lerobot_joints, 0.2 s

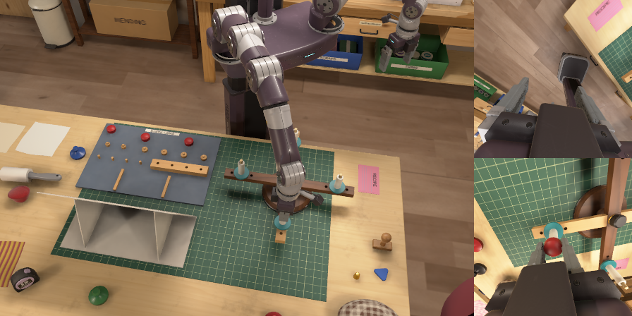R joints 7 74 2 56 2 52 117, 583 -244 156, -7 4 -100, -81 58 8, 35. L joints 35 5 25 124 0 26 -35, 286 345 313, 0 0 -100, 0 -100 0, 94. Torso joints 947. Base. Camera 1168 -665 1311, -57 25 -78, 42 91 -1
{"right_j1.pos": 6.8, "right_j2.pos": 74.0, "right_j3.pos": 1.8, "right_j4.pos": 56.3, "right_j5.pos": 2.4, "right_j6.pos": 51.8, "right_j7.pos": 116.9, "right_grip.pos": 37, "left_j1.pos": 34.8, "left_j2.pos": 5.2, "left_j3.pos": 24.8, "left_j4.pos": 124.1, "left_j5.pos": -0.1, "left_j6.pos": 26.0, "left_j7.pos": -34.7, "left_grip.pos": 100, "t1.pos": 946.5, "forward.pos": 0.0, "left.pos": 0.0, "turn_left.pos": 0.0}

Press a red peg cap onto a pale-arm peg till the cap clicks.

{"right_j1.pos": 6.1, "right_j2.pos": 68.5, "right_j3.pos": 4.4, "right_j4.pos": 62.7, "right_j5.pos": 1.0, "right_j6.pos": 46.0, "right_j7.pos": 118.5, "right_grip.pos": 27, "left_j1.pos": 34.9, "left_j2.pos": 5.0, "left_j3.pos": 24.9, "left_j4.pos": 124.3, "left_j5.pos": 0.0, "left_j6.pos": 25.9, "left_j7.pos": -34.9, "left_grip.pos": 100, "t1.pos": 946.6, "forward.pos": 0.2, "left.pos": 0.1, "turn_left.pos": 0.0}
